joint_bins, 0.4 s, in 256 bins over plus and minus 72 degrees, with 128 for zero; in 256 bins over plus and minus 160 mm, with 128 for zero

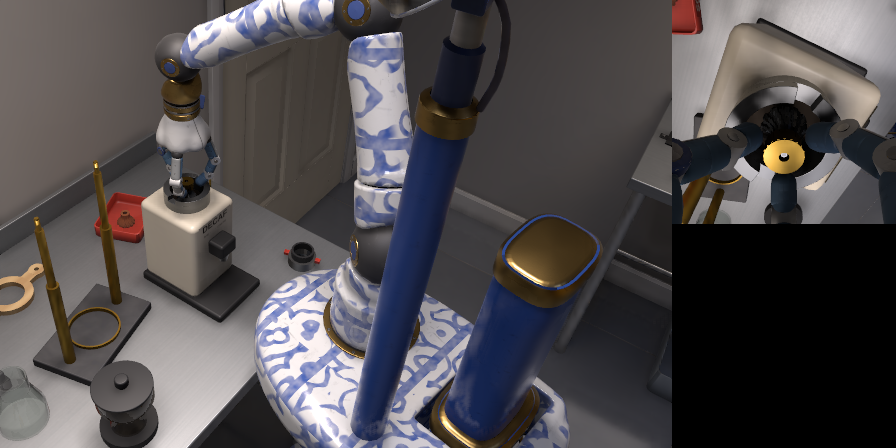R joints 36 26 52 109 -25 57 -156, 476 43 253, 0 -1 -100, -100 -7 0, 33, tips 0 -24 146, 21 12 146, -22 12 146. Torso joints 581. Base. Camera -325 655 1073, 44 -60 -67, -74 -67 11

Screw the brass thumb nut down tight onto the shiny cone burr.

145 146 158 128 104 140 105 59 128 128 128 128 128 128 128 128 128 129 128 128 128
